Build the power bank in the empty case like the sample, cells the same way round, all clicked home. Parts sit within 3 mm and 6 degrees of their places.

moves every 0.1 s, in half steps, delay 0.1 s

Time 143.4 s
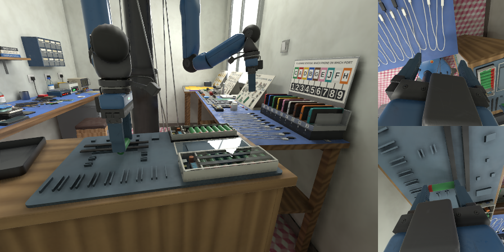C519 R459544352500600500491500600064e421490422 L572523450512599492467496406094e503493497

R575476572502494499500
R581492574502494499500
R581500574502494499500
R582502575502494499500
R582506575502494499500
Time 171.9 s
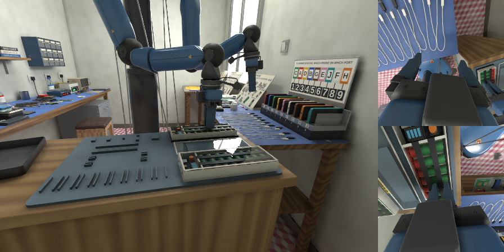C519 R517548395500600500480500598016e444486428 L572523450512599491467496406094e503493497

hold
R500500500500500500484
hold
R500500500
hold
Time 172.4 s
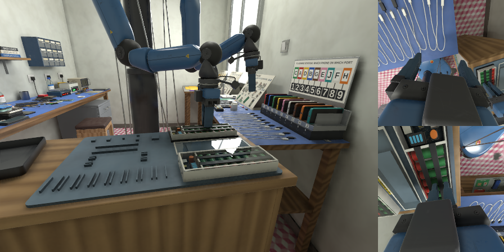C519 R516547395500600500480500598016e443486428 L572523450512599491467496406094e503493497

hold
hold
hold
hold
R500510500
R500520500
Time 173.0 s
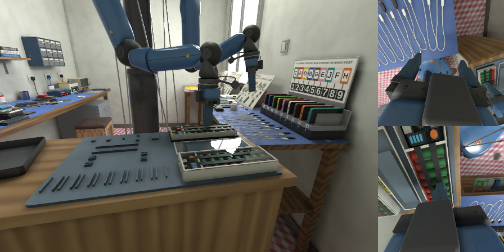C519 R516547395500600500480500598000e443486428 L572523450512599491467496406094e503493497

R500520500
R500526500
R500526500
hold
hold
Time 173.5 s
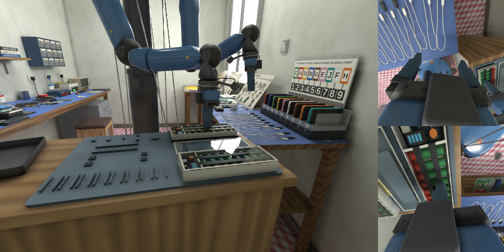C519 R516548395501600500480501598000e444485428 L572523450512599491467496406094e503493497

hold
hold
hold
hold
R500508500
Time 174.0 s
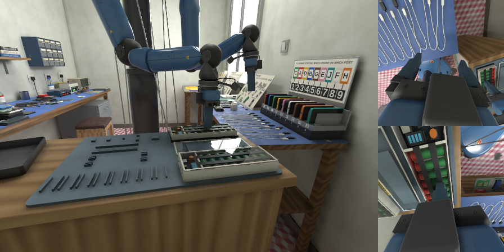C519 R516548395501600500480500598000e444486428 L572523450512599491467496406094e503493497

R499492496
R505492472
R509496453
R505508468
R501516490
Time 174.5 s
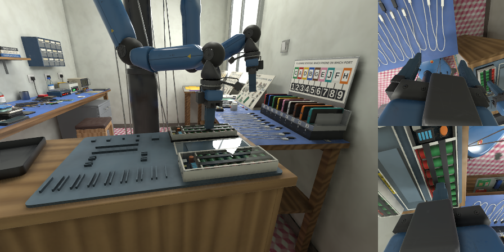C519 R517548389500600500480500598000e446484425 L573523450512599491467496406094e504494497

R499520498
R497526499
R497528499
hold
hold
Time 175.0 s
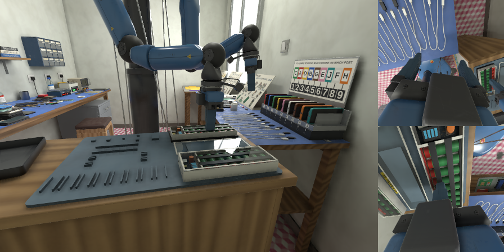C519 R518548388501600500480501598000e447483424 L572523451512599491467496406094e503493497

hold
hold
hold
hold
R497504499
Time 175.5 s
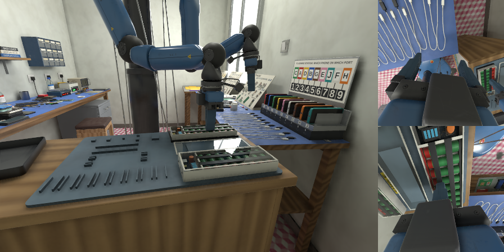C519 R518548388501600500480500598000e447483424 L572523450512599491467496406094e503493497

R498484494501500502540
R509474474500500500540
R516472453500500500540
R520484433500500500540
R526496420499502498540
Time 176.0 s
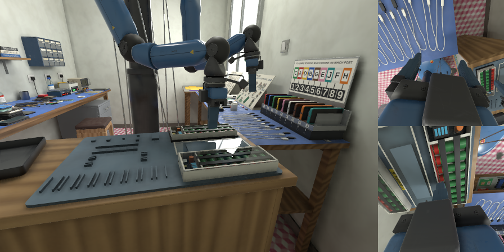C519 R519545382500600500480500598000e449482421 L573523449512599492467496406094e504494497

R524504428500502500540
R518506447500500500540
R509504470499500498540
R502502492499500498534
hold
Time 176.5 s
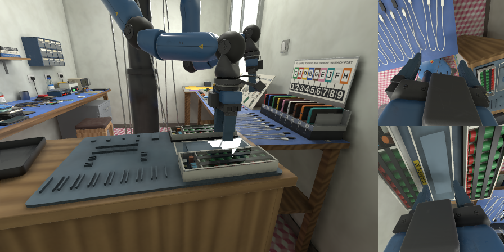C519 R525545366500600501481499598066e459472410 L573523449512599492467496406094e503493497

R499498503
hold
R500506500498502501500
R498514501498504501500
R498528504
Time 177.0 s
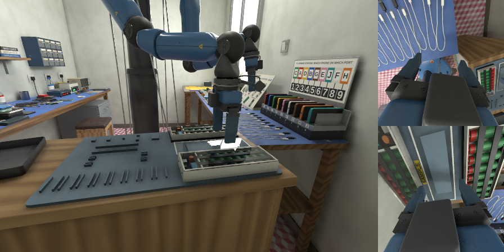C519 R524545367500600500482500598086e459472410 L572523450512599491467496406094e503493497

R499540503
R498528501
R500510500500500500500
hold
hold
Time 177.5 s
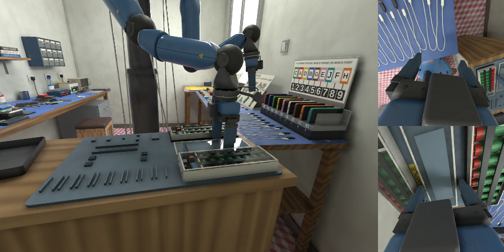C519 R524552367500600500483500598086e460470409 L572523450512599491467496406094e503493497

R500500500500500500479
hold
R500500500
hold
hold
hold
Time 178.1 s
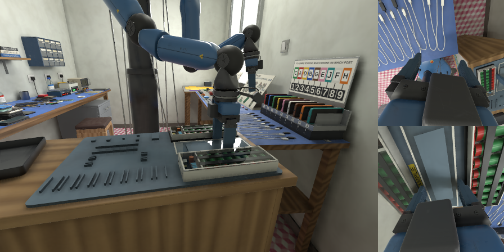C519 R524552367500600500483500598079e461470409 L572523450512599491467496406094e503493497

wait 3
R500480500
R501462504
R495458528
R487464557500498500500
R482478584
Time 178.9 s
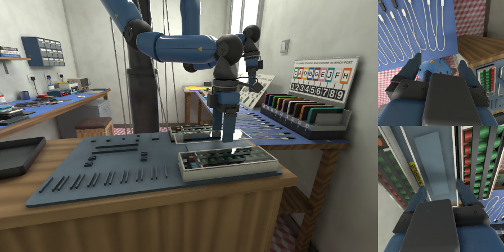C519 R524545371500600500483500598079e458474412 L572523450512599492467496406094e503493497

R480492600501498502500
R483504589501498502500
R487508564500498500500
R493506533
R498504511
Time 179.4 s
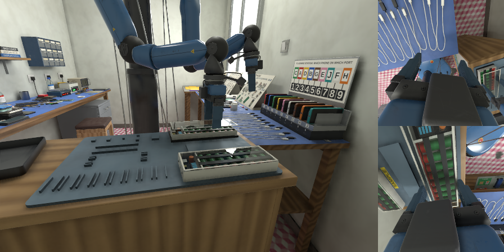C519 R519544392500600499481501598079e447484425 L572523450512599491467496406094e503493497

hold
hold
hold
R500508500
R501518497
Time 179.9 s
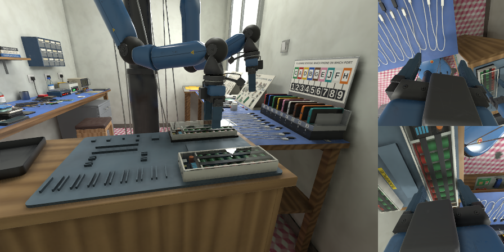C519 R519545393500600499481501598079e446484426 L572523450512599491467496406094e503493497

R501516497503500501500
R500506500502500499510
R500500500500500500507
R500500500
hold
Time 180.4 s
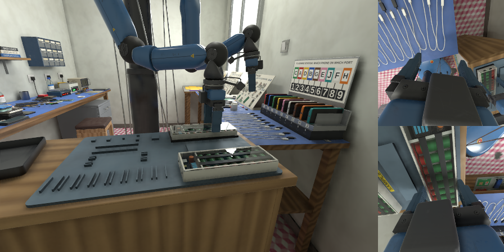C519 R519548392500600500481500598079e447484426 L572523450512599491467496406094e503493497

hold
hold
hold
hold
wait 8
R469494494
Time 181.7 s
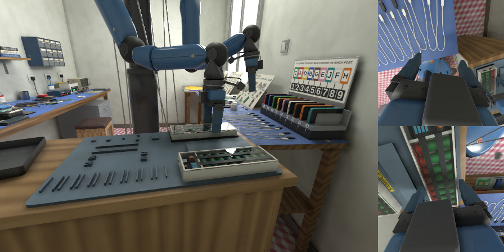C519 R519548392500600500481500598086e447484426 L572523450512599491467496406094e503493497

R444490489500498500500
R457492493
hold
hold
R502500499500500500470
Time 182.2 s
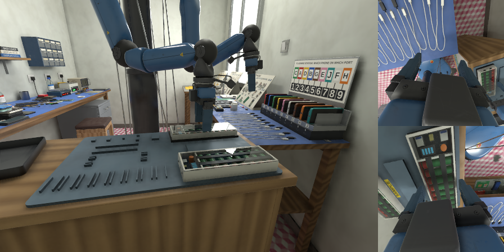C519 R511546391500600500480500598086e440487427 L572523450512599491467496406094e503493497

hold
R500500500
hold
hold
hold
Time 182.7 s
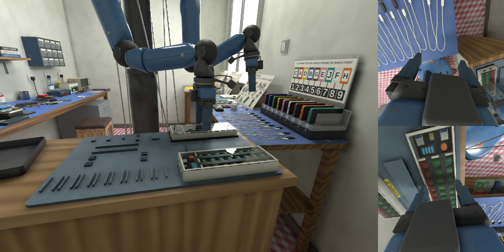C519 R512546391500600500480500598063e440487427 L572523450512599491467496406094e503493497

hold
hold
hold
hold
R498510501
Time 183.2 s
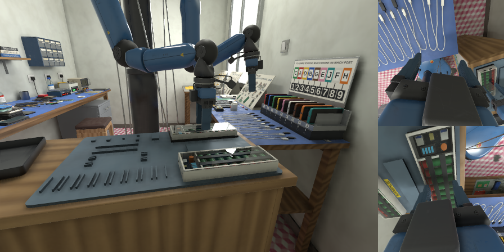C519 R512546391500600500480500598056e440487427 L572523450512599491467496406094e503493497

R498520501
R500522500
R500526500
R500528500
R500526500
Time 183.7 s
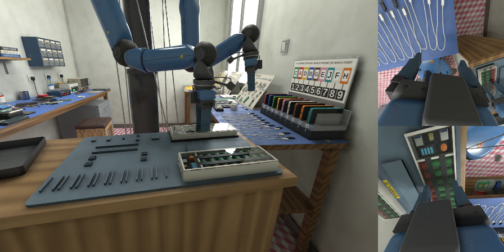C519 R512548391501600500480501598056e441486427 L572523450512599491467496406094e503493497

hold
hold
hold
hold
hold
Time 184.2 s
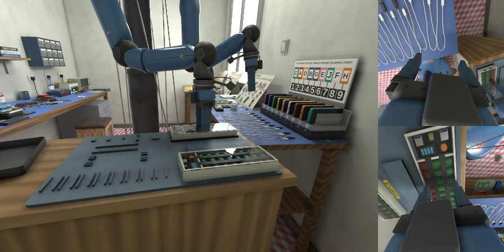C519 R512547391500600500480500598056e441487427 L572523450512599491467496406094e503493497

hold
R500522500
R500504500
R497482499501500502538
R482462498
R459448496
R433446497
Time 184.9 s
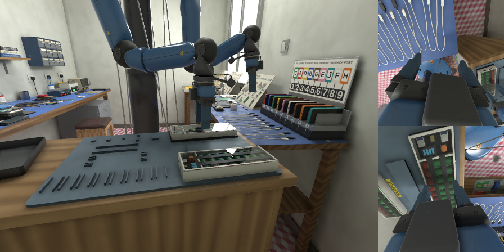C519 R510544390500600500480500598065e439487427 L573523449512599492467496406094e504494497

R417450495
R406466493
R401484489
R400496490
R398500491
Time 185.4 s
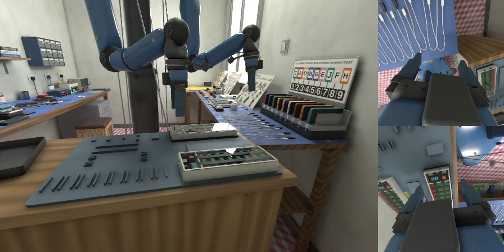C519 R488533389500600500480500598094e424492433 L572523450512599491467496406094e503493497

R398504491
R402510494
R419514494
R442514496
R469510497
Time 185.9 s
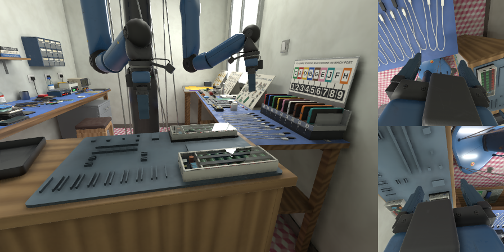C519 R462535387500600500480500598094e409493444 L572523450512599491467496406094e503493497

hold
hold
R500500500
hold
hold
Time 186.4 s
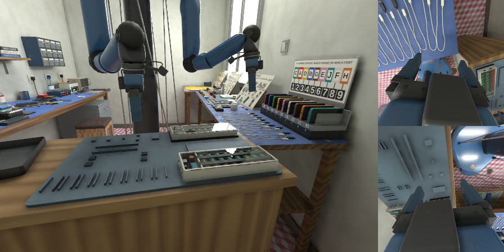C519 R458536386500600500480500598094e407493446 L572523450512599491467496406094e503493497

hold
hold
hold
hold
hold
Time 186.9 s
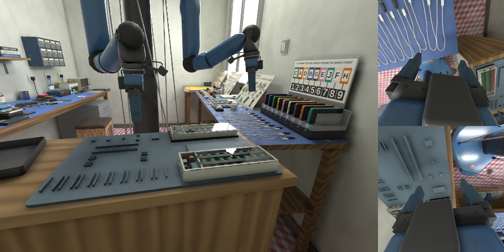C519 R458536386500600500480500598094e407493446 L572523450512599491467496406094e503493497

hold
hold
hold
hold
hold
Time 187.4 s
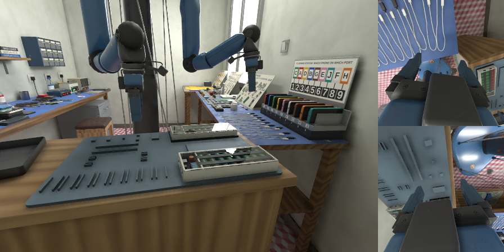C519 R458536386500600500480500598094e407493446 L572523450512599491467496406094e503493497

done
